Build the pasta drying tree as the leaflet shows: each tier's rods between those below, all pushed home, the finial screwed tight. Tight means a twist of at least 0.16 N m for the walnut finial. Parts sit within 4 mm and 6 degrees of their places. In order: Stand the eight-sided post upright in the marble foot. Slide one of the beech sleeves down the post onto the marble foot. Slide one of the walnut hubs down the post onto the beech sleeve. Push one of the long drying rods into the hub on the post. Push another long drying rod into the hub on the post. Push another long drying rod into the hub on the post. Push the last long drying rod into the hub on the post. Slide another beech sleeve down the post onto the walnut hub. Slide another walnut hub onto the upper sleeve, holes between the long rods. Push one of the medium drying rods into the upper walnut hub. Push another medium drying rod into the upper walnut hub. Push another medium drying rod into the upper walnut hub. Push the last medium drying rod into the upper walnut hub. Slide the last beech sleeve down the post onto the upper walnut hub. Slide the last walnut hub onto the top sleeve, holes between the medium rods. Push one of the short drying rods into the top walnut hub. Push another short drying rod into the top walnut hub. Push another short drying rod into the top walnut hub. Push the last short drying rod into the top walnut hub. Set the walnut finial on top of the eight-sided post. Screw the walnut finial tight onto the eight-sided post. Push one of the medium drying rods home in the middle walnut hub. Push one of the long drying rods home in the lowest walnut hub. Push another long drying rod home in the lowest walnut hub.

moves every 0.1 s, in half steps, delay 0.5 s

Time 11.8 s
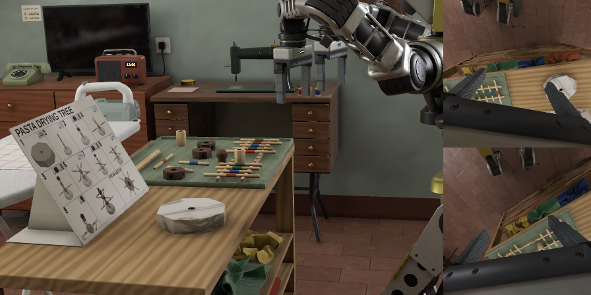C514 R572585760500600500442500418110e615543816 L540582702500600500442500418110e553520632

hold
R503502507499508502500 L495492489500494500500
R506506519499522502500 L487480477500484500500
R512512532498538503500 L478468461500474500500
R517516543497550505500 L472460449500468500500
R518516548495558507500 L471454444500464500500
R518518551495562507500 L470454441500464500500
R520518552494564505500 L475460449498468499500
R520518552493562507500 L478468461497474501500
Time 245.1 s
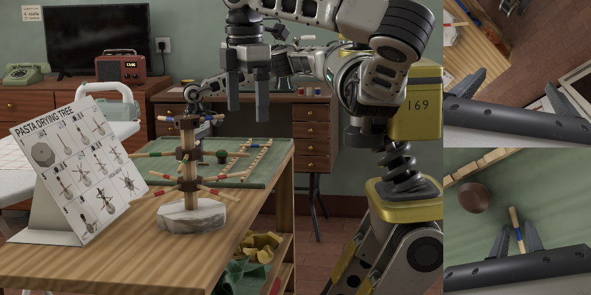C514 R474645791500600500461500408029e543569788 L507566581500600500540500408110e568527544

R498474499
R499446494
R496422473502494501500
R496414449503488502500e508470506
R494414428503482502500
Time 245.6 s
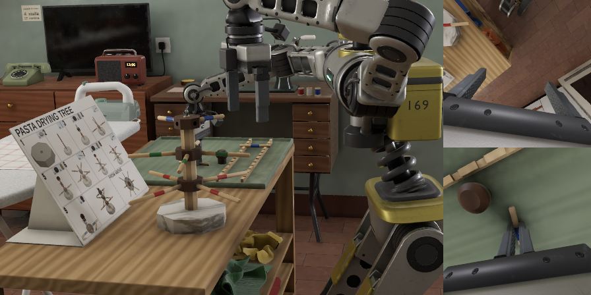C514 R474645791500600500461500408009e543569788 L507566581500600500540500408110e568527544

R490418416503480502500
R489420410503478502500
R489420410504478501500
R490420408504478501500
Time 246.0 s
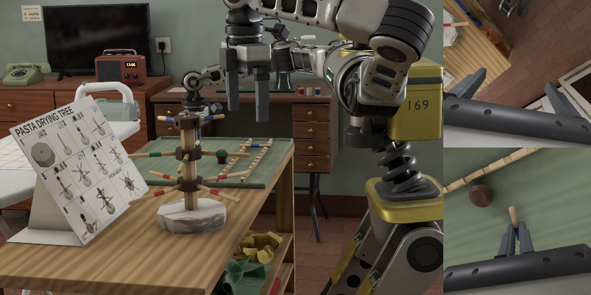C514 R474633787499600501464500407009e545566789 L507566581500600500540500408110e568527544

R490420408504478501500e463466477
R490420408503478502500
R489418410503478502500
R490420408504478501500
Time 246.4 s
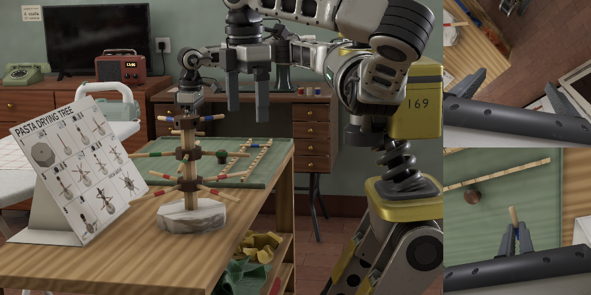C514 R472615770497600504478503402009e544561789 L507566581500600500540500408110e567527544

R490424406506478502500
R487430402506476502500
R488438397506476502500
R489450393504478501500e449454426
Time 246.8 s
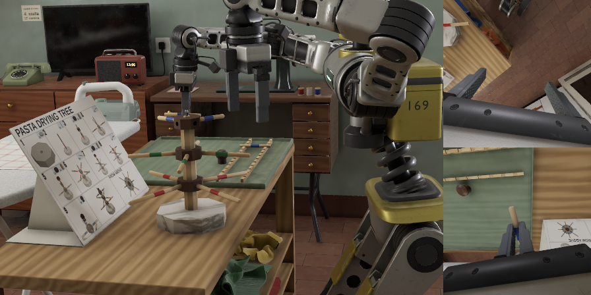C514 R470598750494600506494506400009e536554784 L507566581500600500540500408110e568528544

R488460387504478501500e458444420
R488470383506476502500e461450412
R488480380506476502500e460468407
R485490381506478502500e461482401
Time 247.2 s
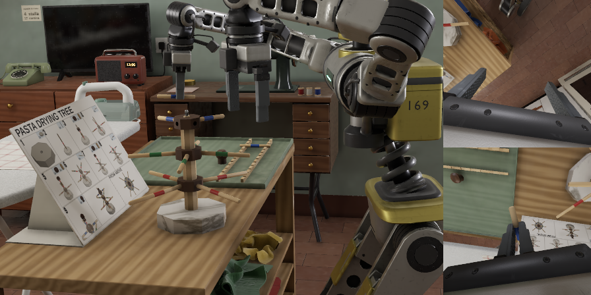C514 R467582729492599510511511401009e525546774 L507566581500600500540500408110e568527544

R486496379506478502500e466488394
R488500380506478502500e473492391
R488504380507478500500
R487512382507476500500
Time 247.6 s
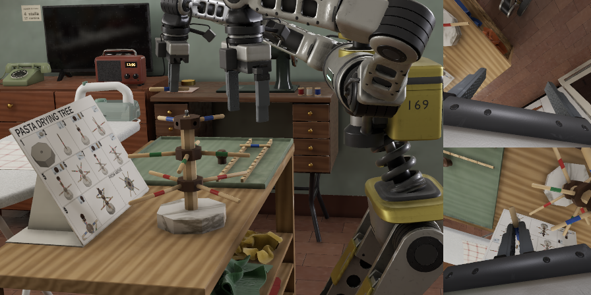C514 R465574705490599513528515405009e515535756 L507566581500600500540500408110e568527544

R487520384507476500500
R488534407506478502500
R492548434506480502500
R494554467504484501500
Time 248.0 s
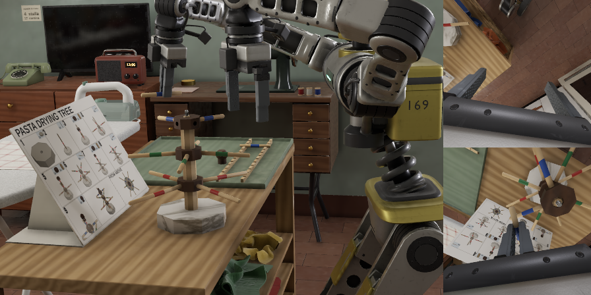C514 R462573679487598516543520412009e507532734 L507566581500600500540500408110e568527544

R496550488503488499500
R498530499
hold
hold
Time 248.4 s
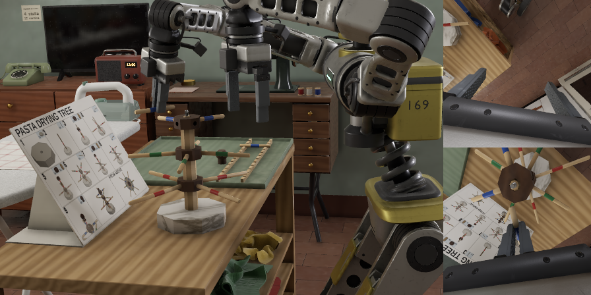C514 R460579657484597519557525422009e506535709 L507566580500600500540500408110e568527544

hold
hold
R505500503
R508500506
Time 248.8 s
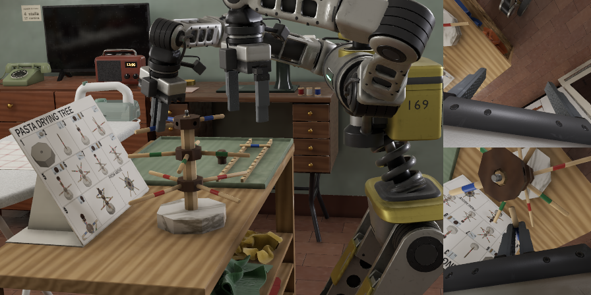C514 R459587654483597520562526426009e505540705 L507566581500600500540500408110e568527544

R510500507
R510500507
R509500508
R509500508
R510500507
R510500507
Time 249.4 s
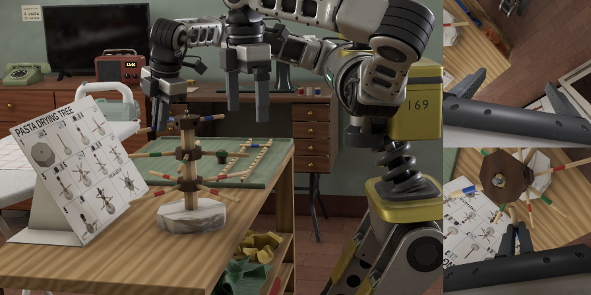C514 R460587655483597520562526426009e504539707 L507566581500600500540500408110e568527544

R510500507
R509500508
R509500508
R509502508501500498500
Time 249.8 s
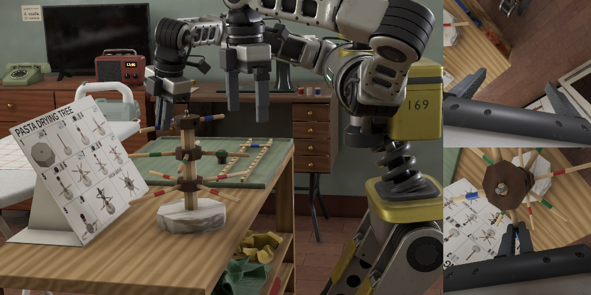C514 R462587656483597520562526426009e504539710 L507566581500600500540500408110e568527544

R509502508
hold
hold
R500500500500500500515
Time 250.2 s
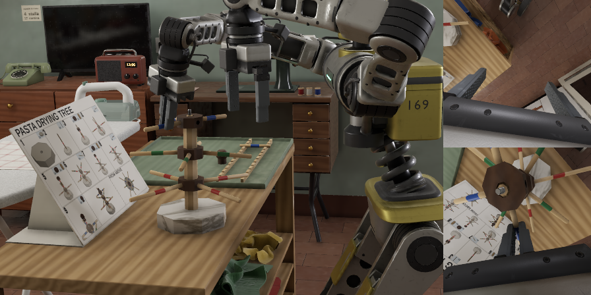C514 R464586658483597519562526426009e504538713 L507566581500600500540500408110e568527544

hold
hold
hold
hold
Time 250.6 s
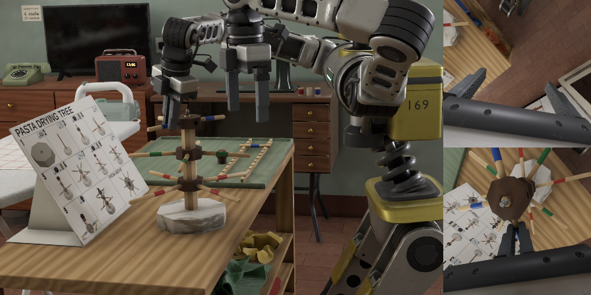C514 R466587659484597520563526426009e504538714 L507566581500600500540500408110e568527544

R499488494
R497470486
R496456481
R496452478
R497464483
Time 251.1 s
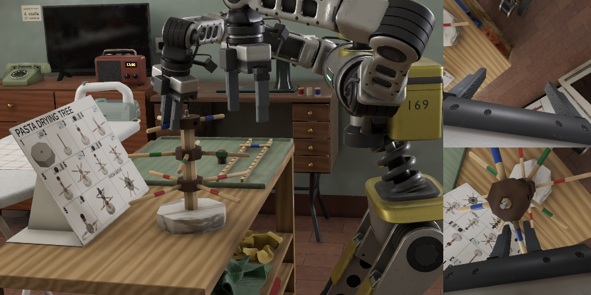C514 R466587659484597520563526426024e504538714 L507566581500600500540500408110e568527544

R500482493
hold
hold
R499502504499502502500
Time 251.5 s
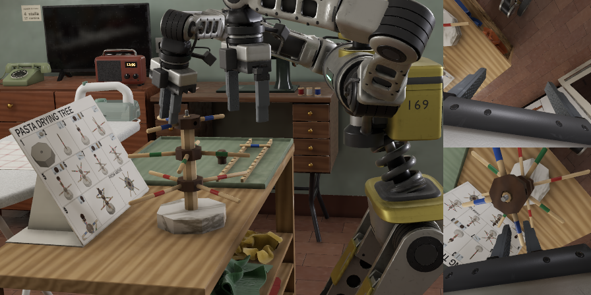C514 R465580656484597520562526426024e506535709 L507566581500600500540500408110e568527544

R501502523498514503500
R504504547494530505500
R508506573490544508500
R512506593487556508500
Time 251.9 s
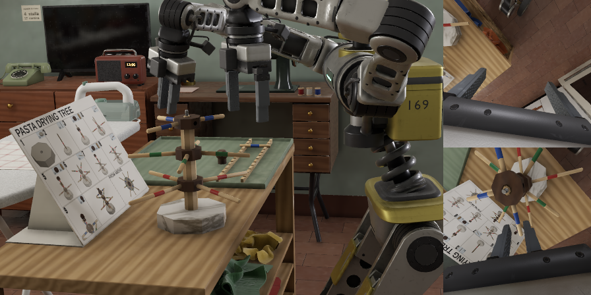C514 R465576655484597520563526426024e507534707 L507566581500600500540500408110e568527544

R512506603487562508500e511492607
R514506604487564508500
R514506604487564505500
R514506604487564505500
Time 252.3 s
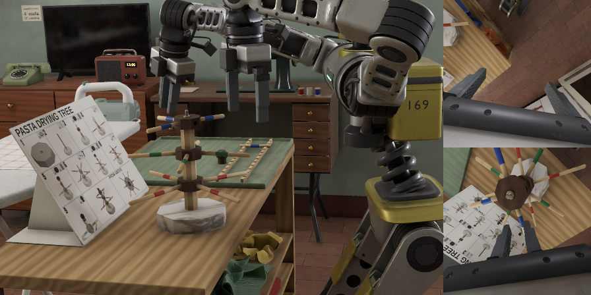C514 R465577660483597520554526420024e506534713 L507566581500600500540500408110e568527544

R514506604488564507500
R514506604490564508500
R512504603489564505500
R512502603489564505500e550508576
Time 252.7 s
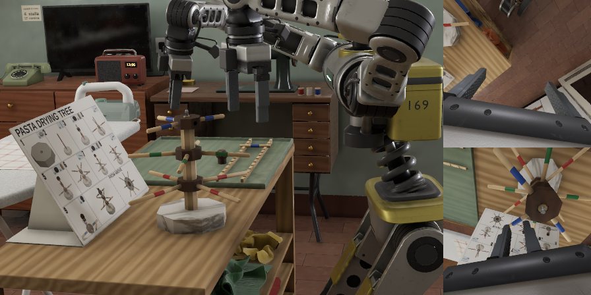C514 R468578680485597517513519403024e508533736 L507566581500600500540500408110e568528544

R512502603489564505500
R514502604489564505505
R514502604492564504500
R512500603492564504500
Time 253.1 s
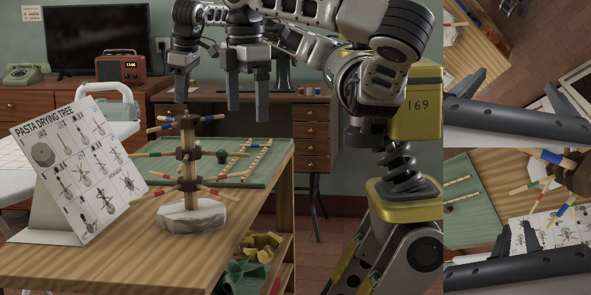C514 R471580703487598514465509407024e515535756 L507566581500600500540500408110e568527544

R512502603492566504500
R512508603491566503500
R513516598492564502500e551518535
R512524596493564503500
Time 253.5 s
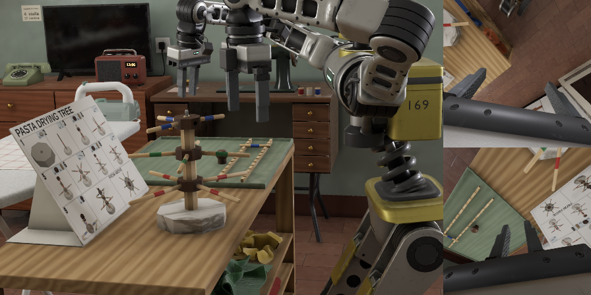C514 R473580725490599511426500433029e526538772 L507566581500600500540500408110e568527544

R511530590493564503500
R511540587493564503500
R510550584493564503500
R511558580494564501500
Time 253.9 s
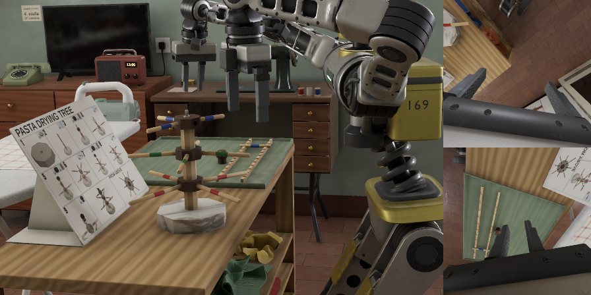C514 R476582750492599509402494482029e541544784 L507566581500600500540500408110e568527544

R511566580494566501500
R510570577494566501500
R510570577494564501500
R508570576496564499500
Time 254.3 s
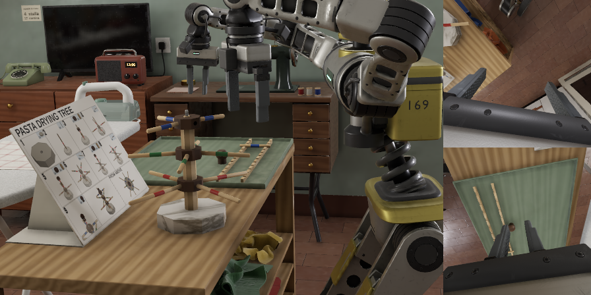C514 R479588767494600507403492524029e547549789 L507566581500600500540500408110e568527544

R508570576496564499500
R508570576496564499500
R510568574496562499500
R510564570497560498500
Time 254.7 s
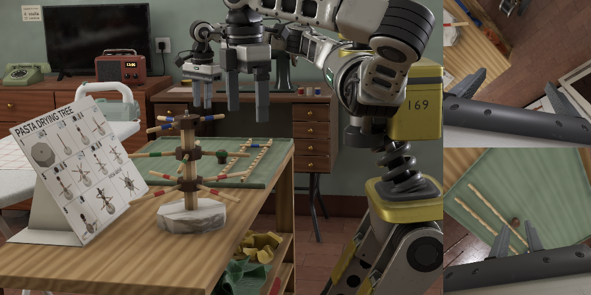C514 R481603786496600504430495571029e555556792 L507566581500600500540500408110e568527544

R508550556498548499500e486504495
R504534539500534500500e488500497
R501516520
R500506507500504500500
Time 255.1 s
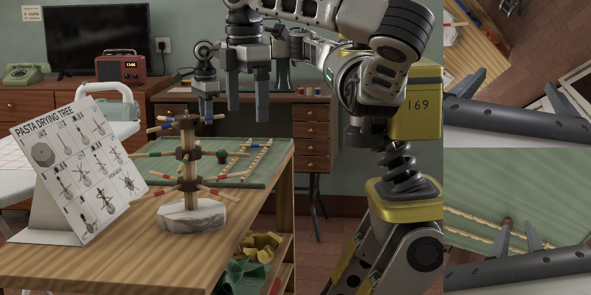C514 R483617801498600502465498594029e555559793 L507566581500600500540500408110e568527544

hold
hold
B500500499
B500500489
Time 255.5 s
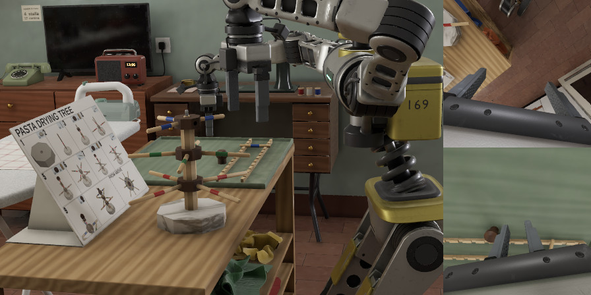C514 R484628813500600500501500600029e553561792 L507566581500600500540500408110e568527544

B500500472
R503500502 L499500502 B500500455
B500500445
B500500445
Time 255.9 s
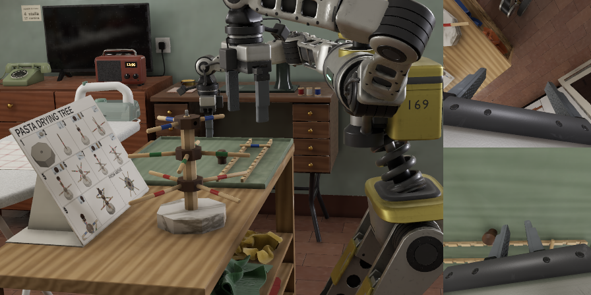C514 R484628814500600500503500600029e552561792 L507566581500600500540500408110e568527544

R500500500 B500500455
B500500472
R498500499
R495500497 L501500498
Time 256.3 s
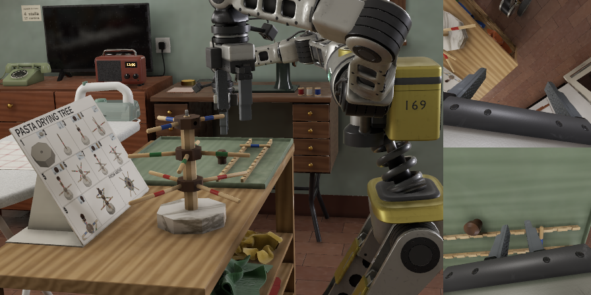C514 R499628823500600500512500599029e562561794 L499566588500600500531500405110e559527546

R497500498
hold
hold
R500524500
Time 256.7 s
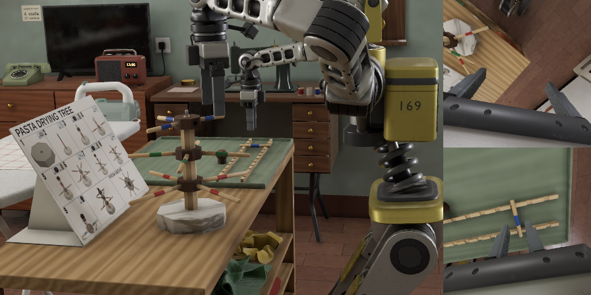C514 R518628832500600500524500597029e580561796 L491566599500600500520500402110e543527551

R499548497
R499560497
R501556498
R500546500
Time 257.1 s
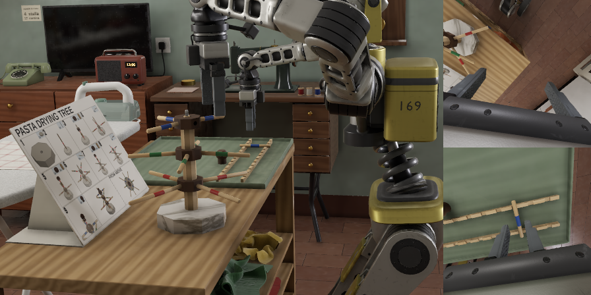C514 R517628831500600500523500597029e579561796 L492566598500600500520500402110e543527550

R500532500
R500516500
hold
hold
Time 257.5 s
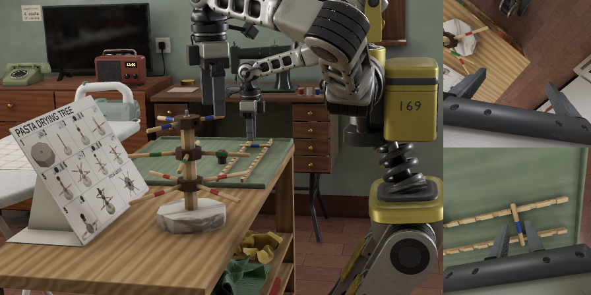C514 R517638831500600500523500597029e578563796 L492566598500600500520500402110e543527550

R498500499500500500471
hold
R500500500
hold
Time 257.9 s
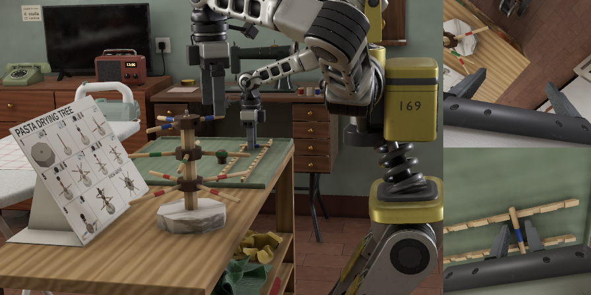C514 R518644831500600500523500597029e576565795 L492566598500600500520500402110e543527550

hold
hold
R499472497
R500446490
R501440467500504500500
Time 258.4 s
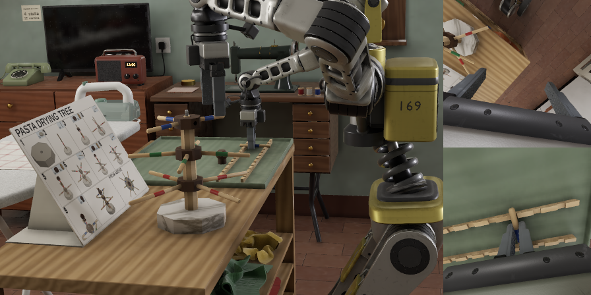C514 R517644831500600500523500597009e576565795 L492566598500600500520500402110e543527550

R503448439500506500500
R504458409500508500500
R506466388498510499500
R506470378498512499500
R505470375498512499500
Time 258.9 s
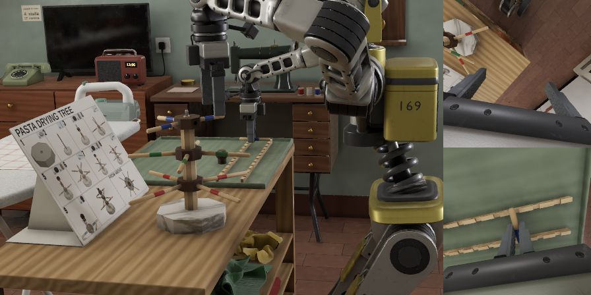C514 R517635827500600500524500597009e580563796 L492566598500600500520500402110e543527550

R504470374498512499500
R504470374498514499500
R504470374498512499500
R501470375498512499500e468482500
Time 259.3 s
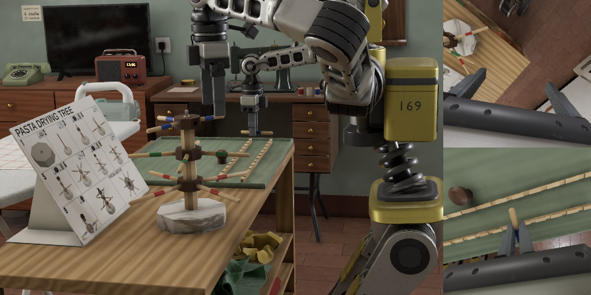C514 R518628809500600501530500595009e588562796 L492566598500600500520500402110e543527550

R498470375498512499500e454474500
R497470374498512499500e435472496
R494472375498512499500e419470491
R489470374498512499500e406464484
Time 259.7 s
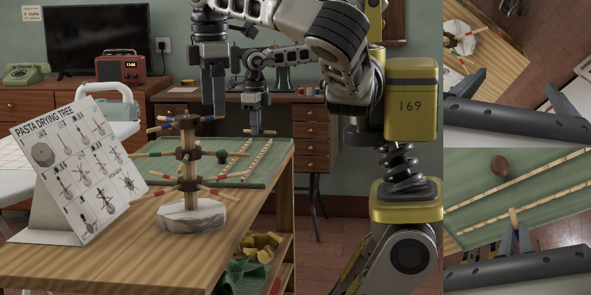C514 R519621782500600501539499592009e591562796 L492566598500600500520500402110e543527550

R485470373497512501500e397458470
R482470374497512501500e393456461
R481468375498512499500e388454445
R481468375498512499500e389454431
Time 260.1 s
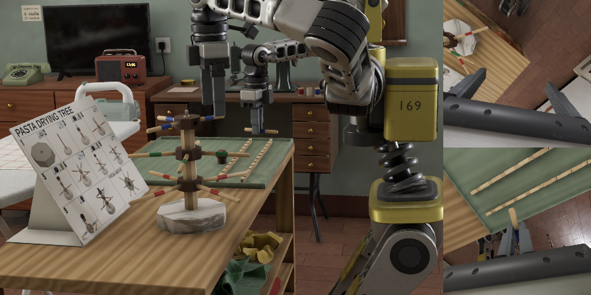C514 R519615756500600501547499588009e581557796 L492566598500600500520500402110e543527550

R479470374498512499500e396456419
R478470376497512501500e407460410
R478468376497512501500
R477468378497514501500
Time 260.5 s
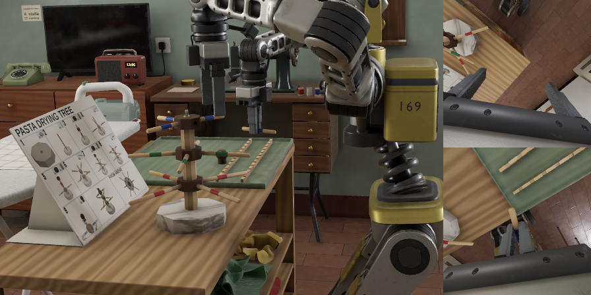C514 R516608729499600501554499584009e560549790 L492566598500600500520500402110e543527550

R472470379498514499500
R466470380498512499500
R457470383499512502500
R449470387499512502500
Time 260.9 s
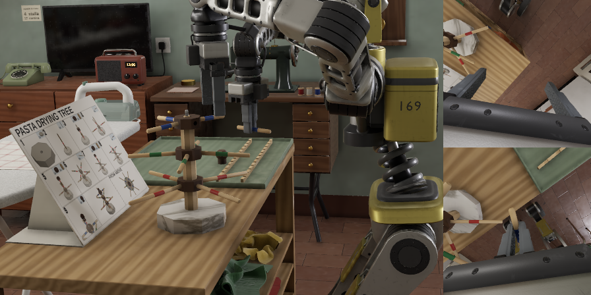C514 R511601700500600501563500578009e533537768 L492566598500600500520500402110e543527550

R438470397499512502500
R431474409499510502500
R441480430499508502500
R455488452499506502500
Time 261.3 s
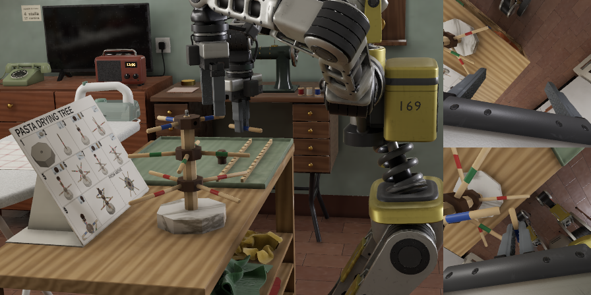C514 R506595677501600501569499572009e523533750 L492566598500600500520500402110e543527550

R474494477
R489498495
hold
hold
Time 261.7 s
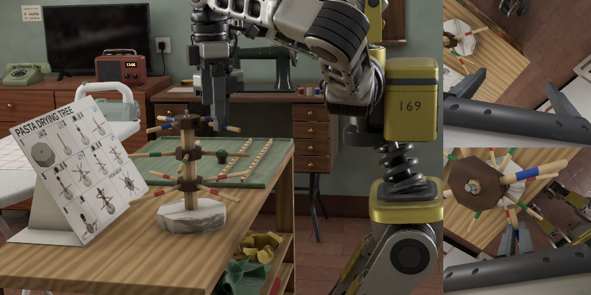C514 R493589656501600501575499566009e518532726 L492566598500600500520500402110e543527550

hold
hold
R498500503
R495500507
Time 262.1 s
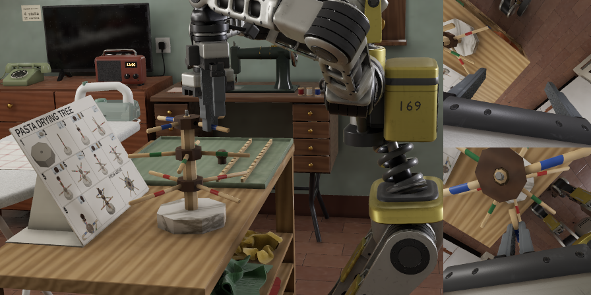C514 R489588652500600500576500565009e517533718 L492566598500600500520500402110e543527550

R494502508
R493502510
R493500510498498499500
R492500509
R493500507500500500500
R492500509
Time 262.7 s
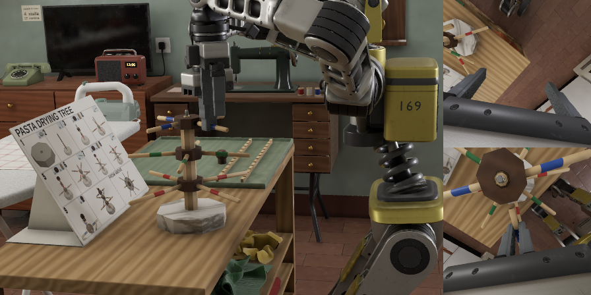C514 R488588652500600500576500565009e517533718 L492566598500600500520500402110e543527550

R493500510
R493500510
R493500507
R492500509
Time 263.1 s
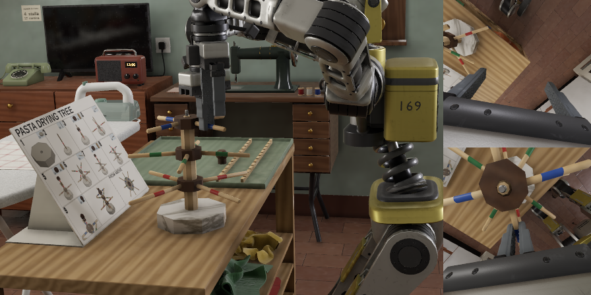C514 R487588654500600499576500565009e517534720 L492566598500600500520500402110e543527550

R492500509
R494500508
R498500503
hold
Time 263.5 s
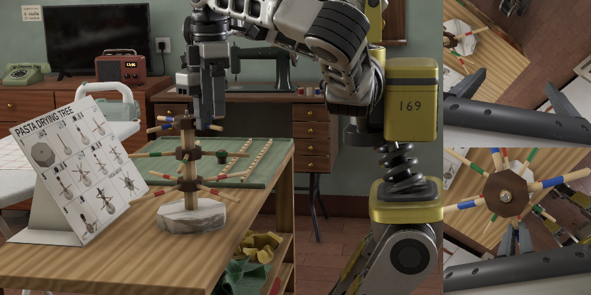C514 R485588656500600500576500565009e517534721 L492566598500600500520500402110e543527550

hold
R500500500500500500515
hold
hold
